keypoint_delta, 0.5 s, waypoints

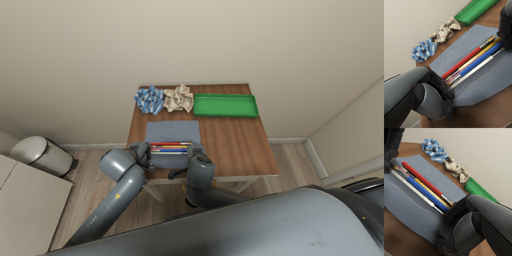R 4 620 251, 0 100 4, -5 -4 100, 34, tips 16 22 124, 26 72 125, 6 72 125, -15 72 121. L -190 605 244, -1 100 -6, 0 -6 -100, 0, tips 17 -44 121, 25 -59 124, 6 -57 123, -13 -54 121. Base. Head -13 56. Camera 1438, 0 83 55, 100 0 0

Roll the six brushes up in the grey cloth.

R500503500499499527502501474t502519497i500489498m500493499r500494500 L500500500t501490496i499509497m500502499r500500500 B500500500
